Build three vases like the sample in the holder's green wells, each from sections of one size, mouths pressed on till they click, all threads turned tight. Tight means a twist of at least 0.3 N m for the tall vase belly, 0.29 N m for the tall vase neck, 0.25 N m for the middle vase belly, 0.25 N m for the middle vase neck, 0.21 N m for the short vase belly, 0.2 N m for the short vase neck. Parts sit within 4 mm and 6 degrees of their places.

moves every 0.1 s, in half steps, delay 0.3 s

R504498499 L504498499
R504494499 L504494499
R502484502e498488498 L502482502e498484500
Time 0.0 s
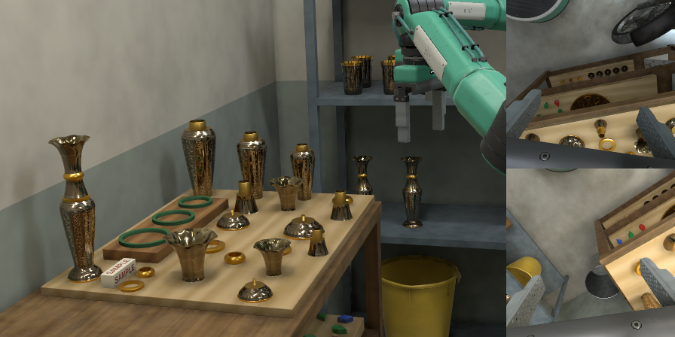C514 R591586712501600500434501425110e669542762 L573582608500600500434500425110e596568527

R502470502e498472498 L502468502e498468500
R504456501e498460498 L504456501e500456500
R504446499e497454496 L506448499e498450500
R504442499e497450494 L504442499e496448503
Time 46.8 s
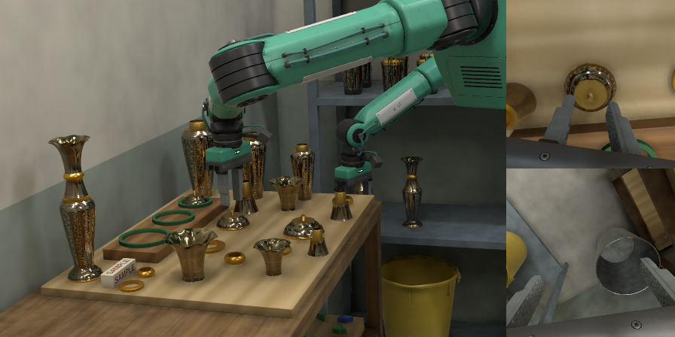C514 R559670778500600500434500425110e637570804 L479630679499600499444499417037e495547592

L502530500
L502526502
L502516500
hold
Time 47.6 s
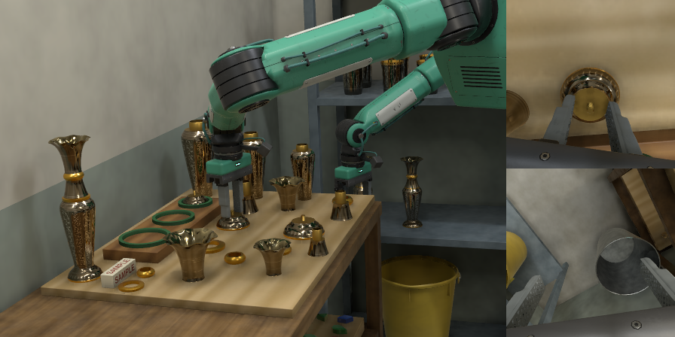C514 R559670778500600500434500425110e637570804 L479637679499600499444499417037e495549594

hold
L504498499
hold
hold
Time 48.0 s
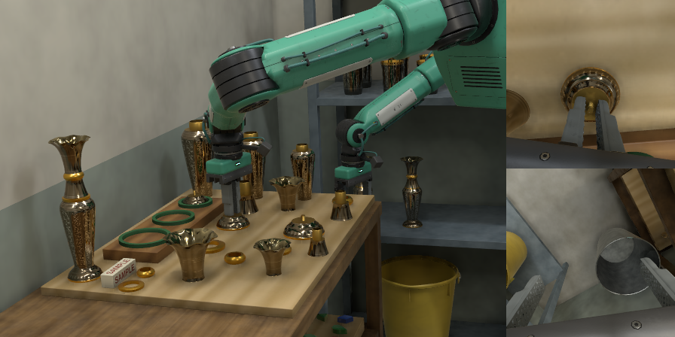C514 R559670778500600500434500425110e637570804 L479636679499600499444499417007e495549594

L502490500
L502476500
L498454500
L492434499500498500500
L473430499500496500500e496472499
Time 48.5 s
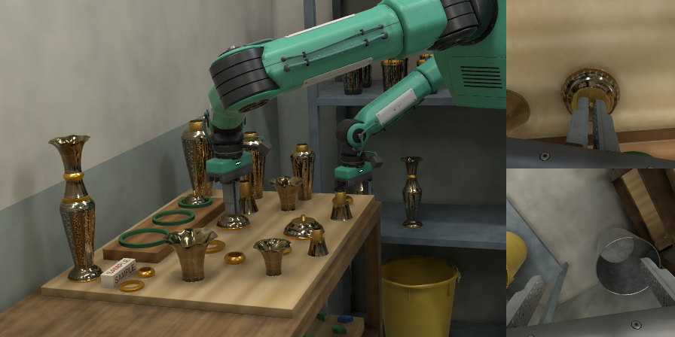C514 R559670778500600500434500425110e637570804 L479634679499600499444499417007e495549593

L447444499500496500500
L418464499500494502500
L400486498500492502500
L400502498498492500500
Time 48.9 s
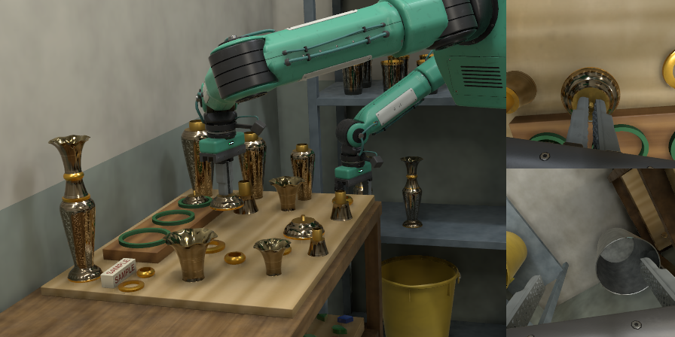C514 R559670778500600500434500425110e637569804 L472622679499600500446499416007e495544592

L408514498498494502500
L431520500500496502500
L461524499
L486518499
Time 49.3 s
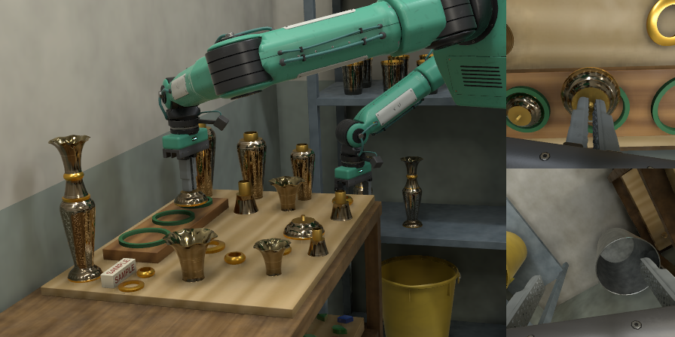C514 R559670778500600500434500425110e637569804 L454621679500600499450499413007e494544596

L498506498
hold
hold
L504500501
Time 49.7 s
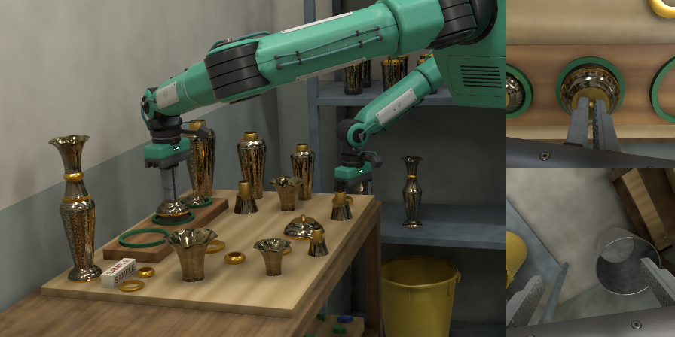C514 R559670778500600500434500425110e637569804 L446626678499600499452499413007e493547601

L502502502
L502504502
L502506500
L504508499
L504510499
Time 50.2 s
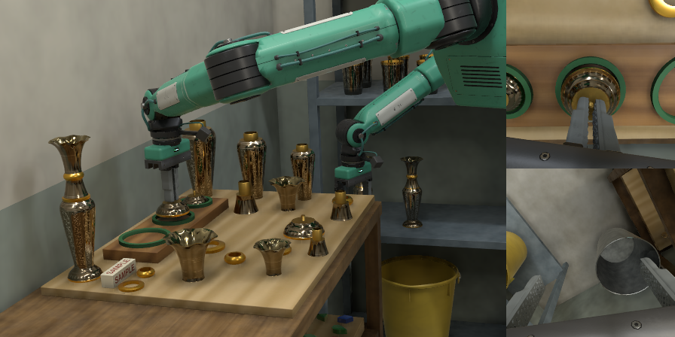C514 R559670778500600500434500425110e637569804 L446626678499600499451499413007e493547602

L504508499
L502508500
L502508502e498500511
L504508501
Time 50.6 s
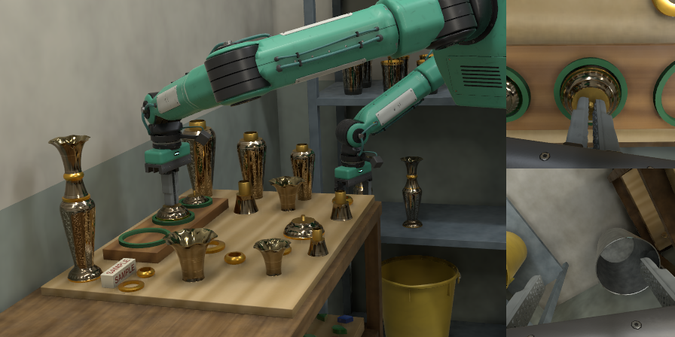C514 R559670778500600500434500425110e637569804 L446629678499600499452499413007e493548602

L502496500
hold
L502496500
hold
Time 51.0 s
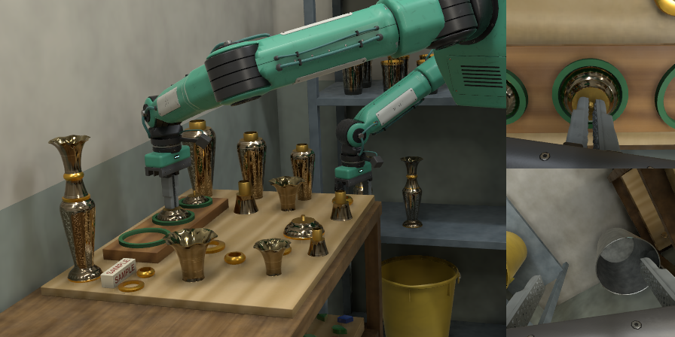C514 R560670778500600500434500425110e637569804 L445630678499600499452499412007e493548603

hold
hold
L504498501500500500529
hold
hold
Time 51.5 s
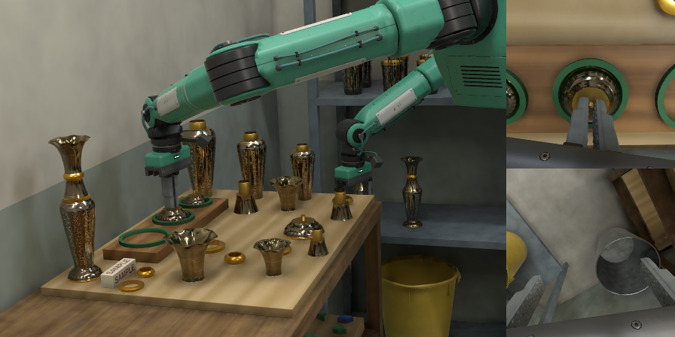C514 R559670778500600500434500425110e637569804 L445630678499600499451499413007e493548603

L502496500
L502490500
L502478500
L512466498
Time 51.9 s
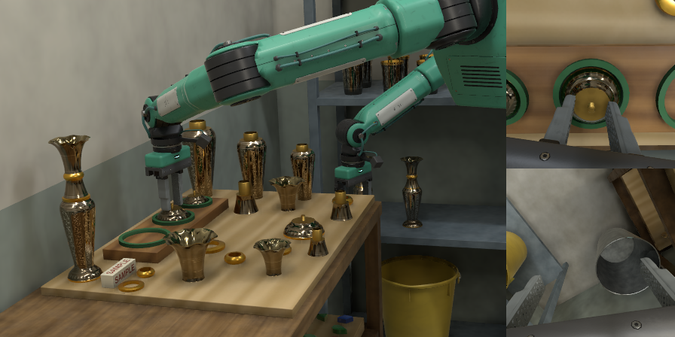C514 R559670778500600500434500425110e637569804 L446630679499600499451499413036e493548603

L529458493
L552460486
L577472478
L599484472
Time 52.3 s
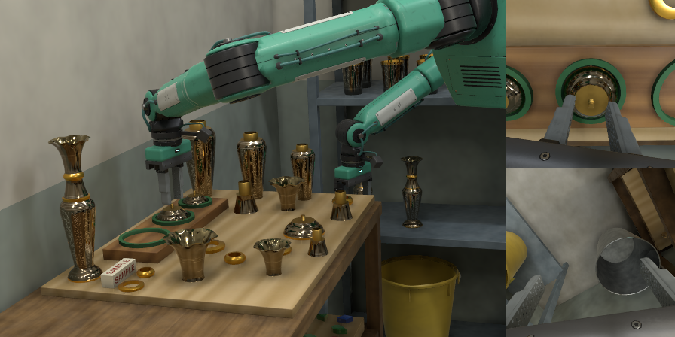C514 R559670778500600500434500425110e637569804 L448624678499600499451499413036e493546600

L608492470
L611496472
L611502472
L610504470
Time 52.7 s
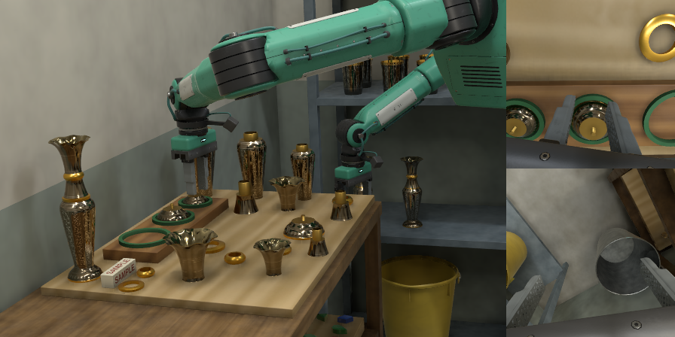C514 R559670778500600500434500425110e637569804 L467620673498600499452499413036e497543587

L608506470
L611506472
L611508472
L604512471
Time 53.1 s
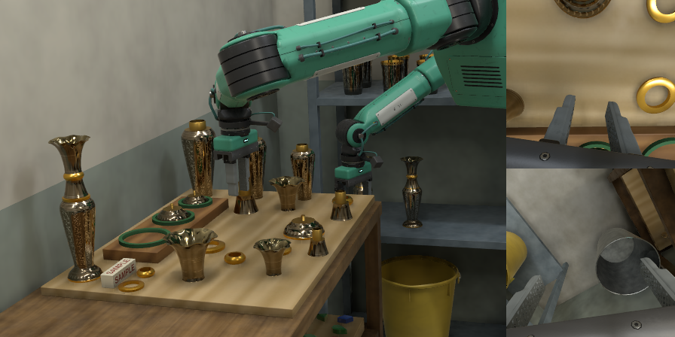C514 R559670778500600500434500425110e637569804 L487621667498600499451499413036e500542580

L595516475e508502486
L580520479e501500496
L553520488e498506502
L528518495
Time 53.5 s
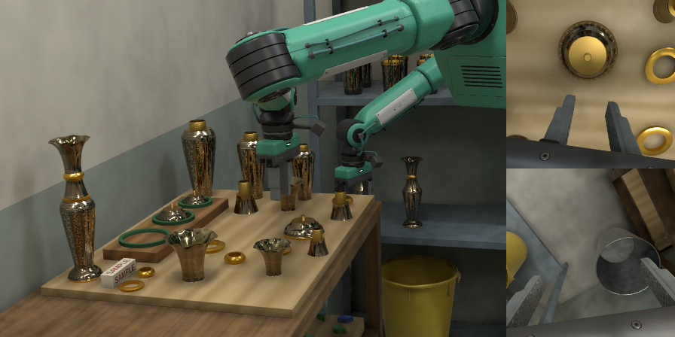C514 R559670778500600500434500425110e637569804 L509624661498600499451499413036e504542574

L511510496
hold
hold
hold
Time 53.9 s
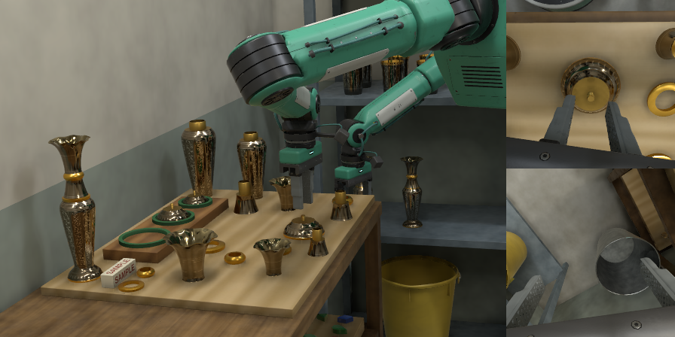C514 R559670778500600500434500425110e637570804 L518629659499600499451499413036e504543573

L502506502
L500514502
L500522502502500500500
L500526502
L502522502500500500500
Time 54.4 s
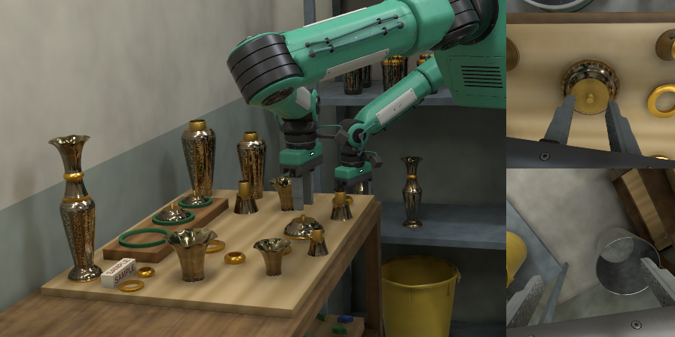C514 R559670778500600500434500425110e637570804 L518630659499600499451499413036e504544574

L502516500
hold
hold
hold
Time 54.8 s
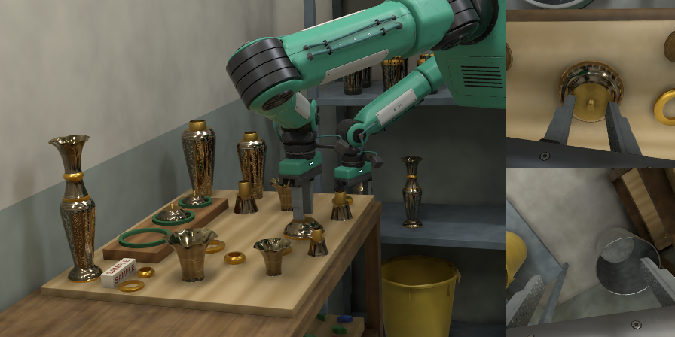C514 R559670778500600500434500425110e637569804 L518635659499600499451499413036e504546575

L502498502500500500464
hold
hold
hold
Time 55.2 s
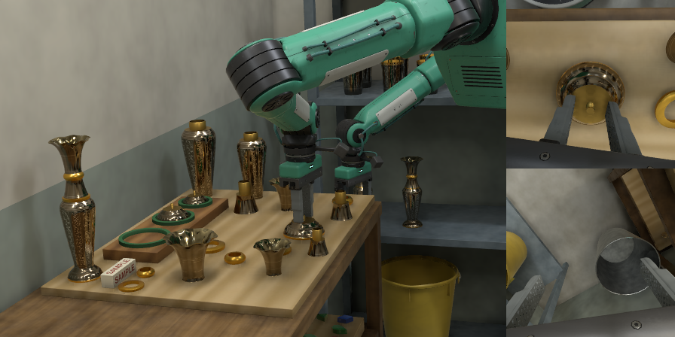C514 R559670778500600500434500425110e637569804 L518636659499600499451499413034e504546575

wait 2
L502490500
L502476500
L496460499
L485448497
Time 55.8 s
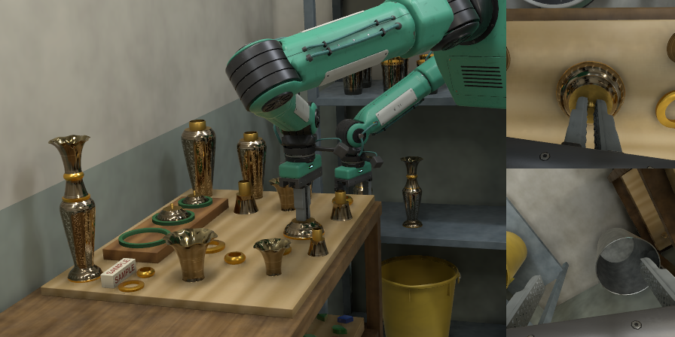C514 R559670778500600500434500425110e637570804 L518636659499600499451499413009e504546575

L462450493500496500500
L431460488500494500500
L410472484500492500500
L397480484500490502500
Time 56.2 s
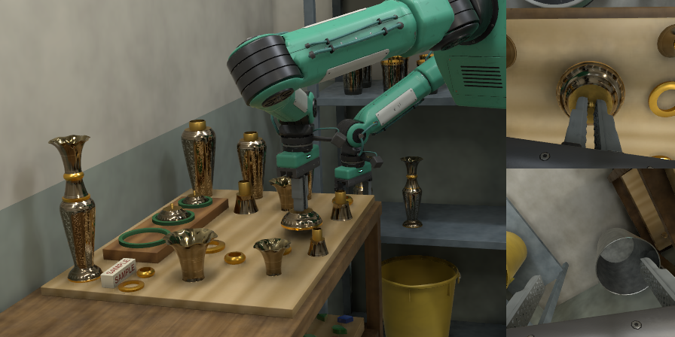C514 R559670778500600500434500425110e637569804 L516629659499600499451499413009e505543572

L395486482498488502500
L393488483498490502500
L393490483500490502500
L395492482500490502500
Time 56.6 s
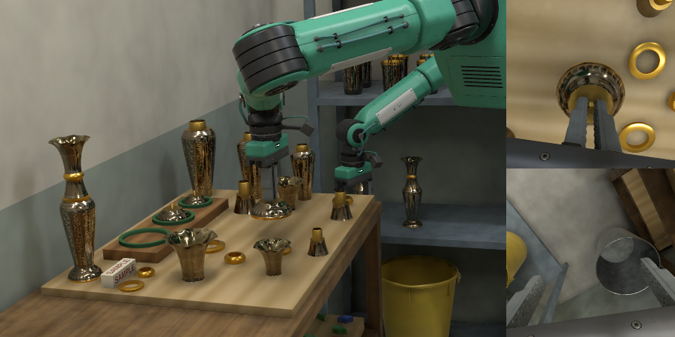C514 R559670778500600500434500425110e637570804 L495622655500600500458500409009e507538568

L395494482500490502500e486500521
L393496483500490502500e482502526
L393498483500490502500e479506532
L393500483498490500500
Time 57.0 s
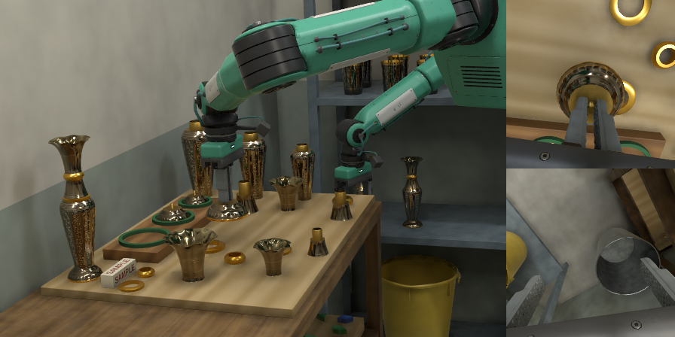C514 R559670778500600500434500425110e637569804 L472620651499600500465499406009e506538570

L399502484498490502500
L408506486500492502500
L433512490500494502500
L458516493
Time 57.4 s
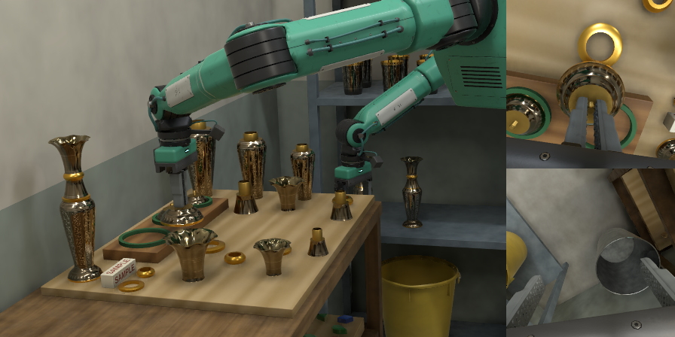C514 R559670778500600500434500425110e637569804 L448621647500600499472499404009e501540577

L479512496
L496504499
hold
hold
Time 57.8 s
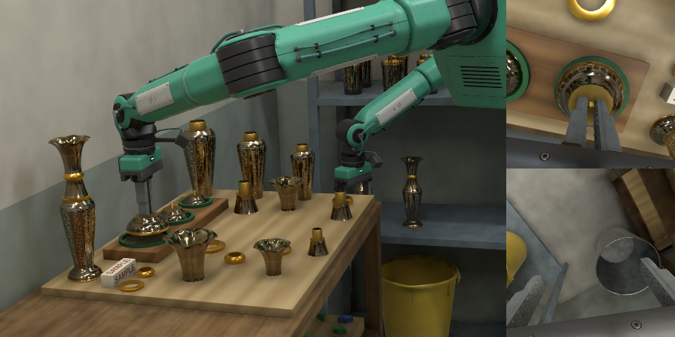C514 R559670778500600500434500425110e637569804 L435624645500600500475500403009e499542582

hold
hold
L502500500
L502502500
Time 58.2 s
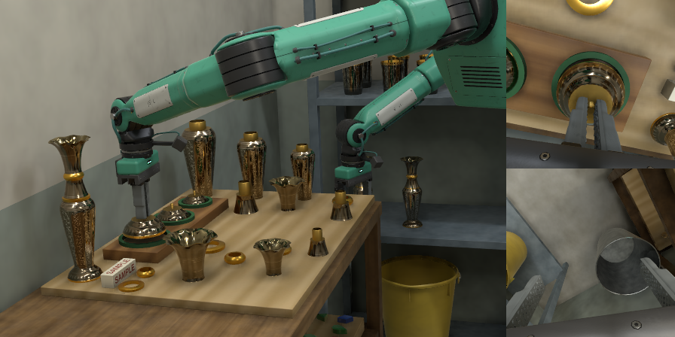C514 R559670778500600500434500425110e637569804 L435625645499600500475499403009e499543583

L502506502
L502506502
L502508502
L502508500
L504508499
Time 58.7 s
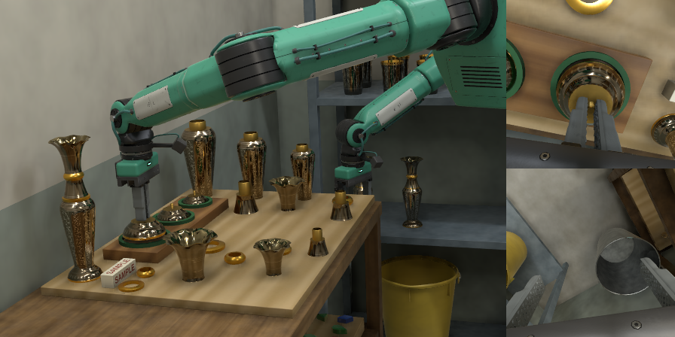C514 R559670778500600500434500425110e637569804 L435626645499600499475499403009e499543583

L504506499
L504506501
L502496500
hold
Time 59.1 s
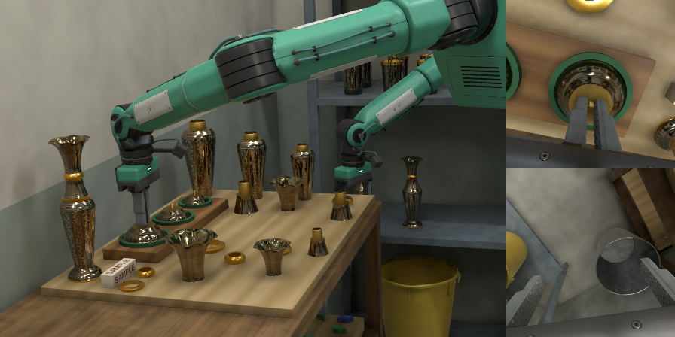C514 R559670778500600500434500425110e637569804 L434629645499600500475499403009e499544584

hold
L504496501
hold
hold
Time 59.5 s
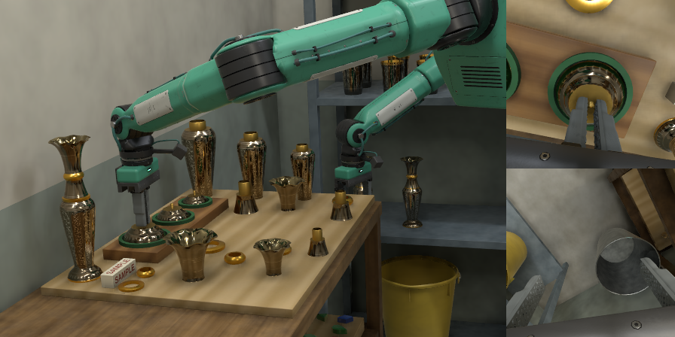C514 R559670778500600500434500425110e637570804 L434629645499600499475499403009e499544584

L504496499500500500540
L504496499500500500540
L502498500500500500540
L502498502500500500540
L502498502500500500530
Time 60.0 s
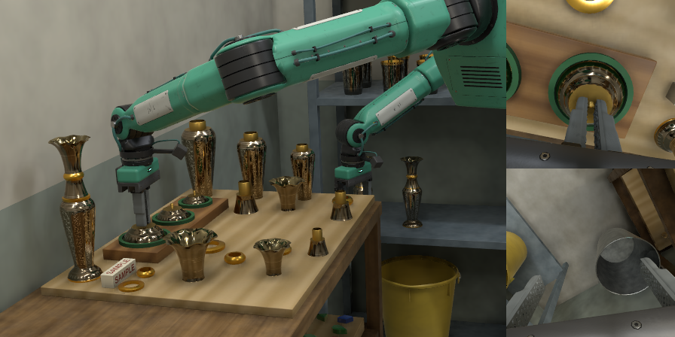C514 R559670778500600500434500425110e637569804 L435629645499600500475499403023e499544584

hold
L504496499
L504486499
L504472499
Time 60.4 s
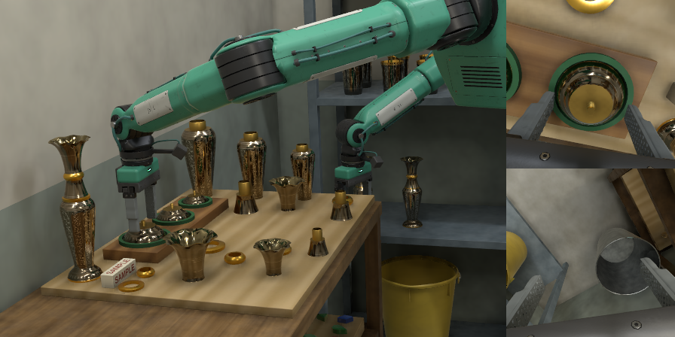C514 R559670778500600500434500425110e637569804 L434629645499600500475499403082e499544584

L512454508
L526440520
L546440538500504502500
L565450555500508500500
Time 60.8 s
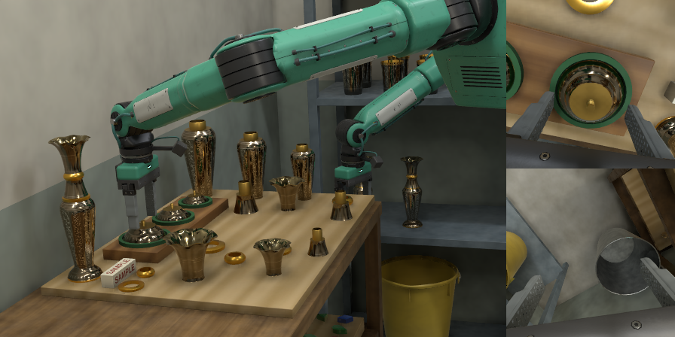C514 R559670778500600500434500425110e637569804 L435626645499600500475499403082e499543582

L575460566500510500500
L580468571500510500500e489496520
L582474572500510498500e487498527
L582476572500510498500e485502531
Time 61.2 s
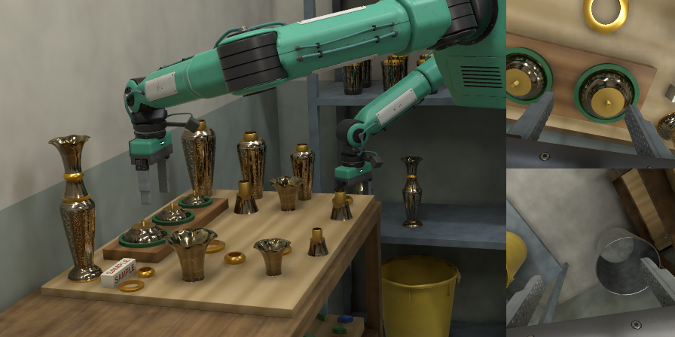C514 R559670778500600500434500425110e637569804 L445614655499600500472499404082e499540581

L582478570500510500500e484504535
L582478572500510500500
L582480572500510500500
L582482572500510498500
